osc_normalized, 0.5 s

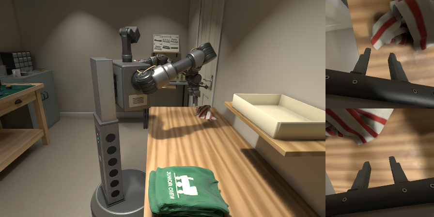R 552 -109 130, 16 6 -99, -36 -93 -11, 40. L 702 61 95, 19 -22 -96, -74 -67 0, 39. Base. Camera -348 -1126 566, 48 81 -34, 86 -50 2

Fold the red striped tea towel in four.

[0.066, 0.064, -0.158, -0.086, 0.018, 0.315, 0.27, 0.060, -0.024, -0.165, -0.002, 0.009, 0.003, 0.30, 0.000, 0.000, 0.000]
